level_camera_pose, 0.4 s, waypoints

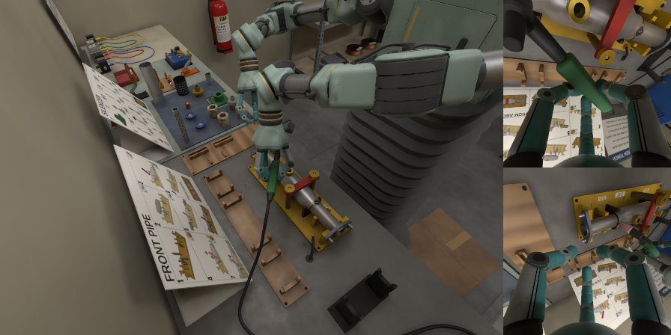R -25 521 655, 6 86 -51, -8 -50 -86, 34, tips 0 -25 147, 22 12 146, -22 13 147. L 16 529 410, -2 91 -41, 98 -6 -19, 19, tips 0 23 146, 10 -10 144, -12 -9 144. Base. Camera 687, -5 76 64, 100 7 0
R494630414506586449492450414034t500500500i500500500m500500500 L504632353498591459598494481019t500500500i500500500m500500500 B500500500

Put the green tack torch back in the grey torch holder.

L504630352498591458598494481004t500468480i493524489m506521491
